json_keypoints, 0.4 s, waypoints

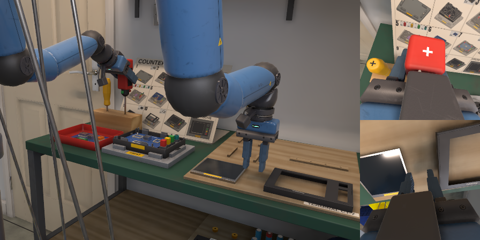R 478 -258 49, 0 0 -100, 0 -100 0, 30. L 663 274 202, 83 -1 -56, -2 -100 -1, 46. Base. Camera -306 -431 357, 87 43 -25, 46 -89 4
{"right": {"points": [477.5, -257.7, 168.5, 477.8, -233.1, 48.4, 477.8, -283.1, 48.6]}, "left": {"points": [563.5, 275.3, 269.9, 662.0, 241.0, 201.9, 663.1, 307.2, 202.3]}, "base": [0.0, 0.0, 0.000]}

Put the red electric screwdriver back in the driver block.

{"right": {"points": [476.9, -257.8, 168.6, 477.4, -233.3, 48.5, 477.3, -283.3, 48.7]}, "left": {"points": [562.0, 275.4, 230.7, 660.6, 246.2, 162.8, 661.5, 302.5, 163.2]}, "base": [-0.1, 0.0, 0.000]}
